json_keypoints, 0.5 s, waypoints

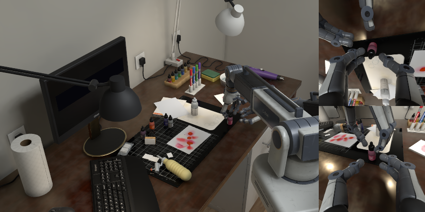R 639 121 53, 39 84 -38, 91 -42 0, 35, tips 0 -27 145, 12 26 147, -12 25 146. L 665 179 66, 14 -3 -99, -53 84 -10, 31, tips 0 25 146, 12 -24 147, -12 -24 147. Camera -788 723 1113, 83 -12 -54, -17 -98 -4
{"right": {"points": [593.1, 20.3, 98.2, 614.3, 132.9, 53.1, 664.5, 110.0, 53.2], "thumb": [0.0, -26.8, 145.3], "index": [11.5, 25.6, 146.7], "middle": [-11.5, 25.2, 146.5]}, "left": {"points": [647.8, 182.0, 184.4, 651.6, 200.6, 63.1, 678.6, 157.1, 68.2], "thumb": [0.0, 24.7, 145.6], "index": [11.5, -23.5, 146.6], "middle": [-11.5, -24.1, 147.0]}}

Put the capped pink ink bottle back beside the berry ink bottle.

{"right": {"points": [593.3, 20.4, 98.2, 614.7, 132.9, 53.1, 664.5, 110.2, 53.2], "thumb": [0.0, -26.6, 145.2], "index": [11.5, 25.1, 146.5], "middle": [-11.5, 25.7, 146.4]}, "left": {"points": [626.6, 178.3, 175.3, 642.5, 192.8, 54.5, 683.2, 164.1, 67.4], "thumb": [0.0, 24.8, 145.6], "index": [11.5, -24.2, 146.7], "middle": [-11.5, -23.5, 146.5]}}
